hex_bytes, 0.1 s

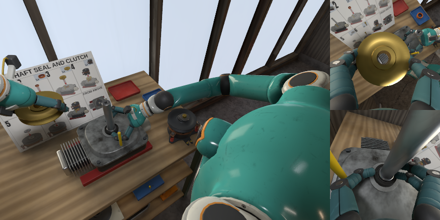R -171 573 448, -85 46 -23, -41 -33 85, 40, tips 0 -29 131, 12 30 132, -12 27 131. L -296 366 345, 1 85 53, 100 -1 0, 99, tips 0 56 146, 12 -59 147, -12 -61 147. Base. Camera 708, 5 71 70, 100 -7 0

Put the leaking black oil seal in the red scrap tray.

800800800800800800CB08008257F0800800800800810801800800800800800800562800800800800800800800800800800800800
